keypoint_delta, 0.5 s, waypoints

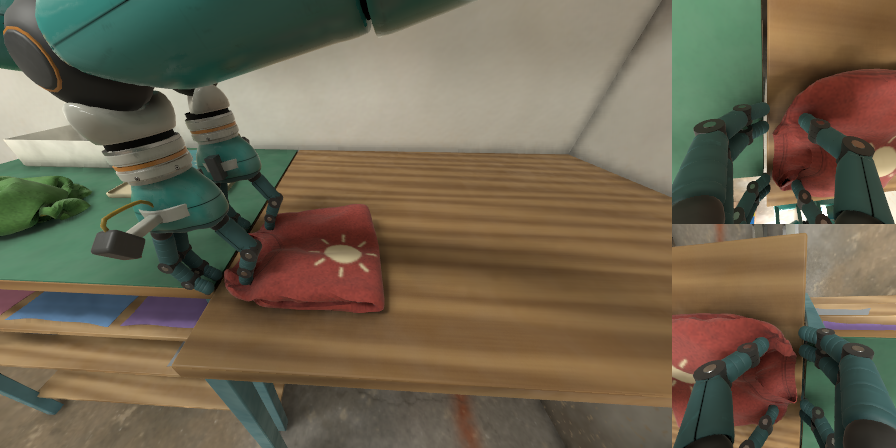R -146 230 201, 14 99 -1, -99 14 4, 32, tips 0 -25 146, 12 24 147, -12 24 147. L -143 229 321, 14 99 -1, 99 -14 -4, 32, tips 0 25 145, 12 -24 146, -12 -24 147. Base. Head 6 36. Camera 254, 0 58 81, 100 0 0

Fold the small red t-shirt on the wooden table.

R503501500491500501526497499t500509500i500491500m500491500 L503500500492501499525499498t500491500i500507500m500509500
